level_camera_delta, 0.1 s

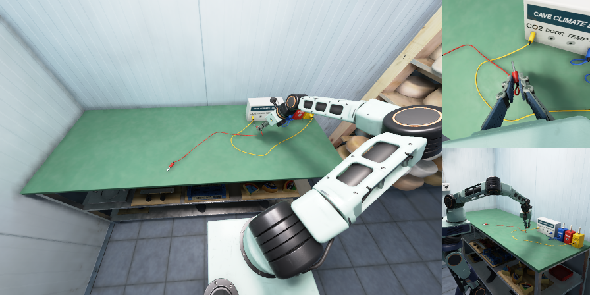R 236 619 634, -30 88 36, 78 1 62, 13. Base. Head -4 52. Camera 715, 0 79 62, 100 0 0

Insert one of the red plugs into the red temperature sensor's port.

R536502512500521500487
